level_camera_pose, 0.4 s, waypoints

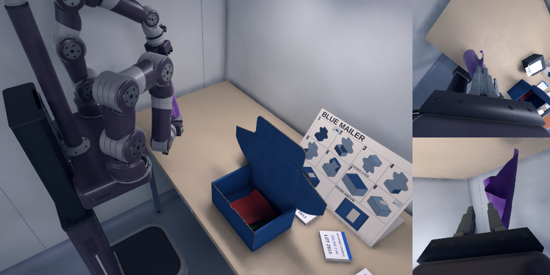R -148 756 994, 13 26 96, -99 5 12, 30. L -186 595 1125, 15 99 9, 90 -10 -41, 2. Base. Camera 951, -2 66 75, 100 3 0
R463689498513526596401505512030 L453649531515599509590490459002 B500500500

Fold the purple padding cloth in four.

L453649531515599509590490458000
